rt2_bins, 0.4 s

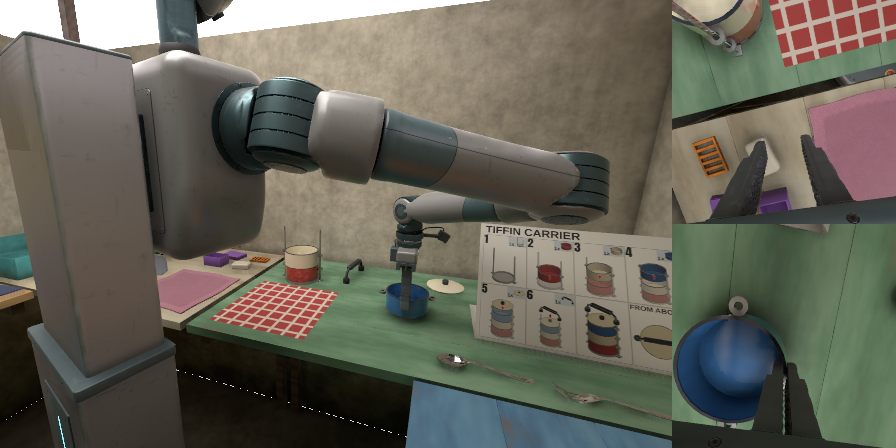R 471 -267 50, 0 -1 -100, -95 -30 0, 4. L 423 349 127, 0 0 -100, -98 -20 0, 42. Base. Camera -256 -551 437, 80 57 -22, 58 -81 2

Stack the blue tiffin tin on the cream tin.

0 128 163 186 128 128 126 255 128 128 128 128 128 128 171 128 128 128
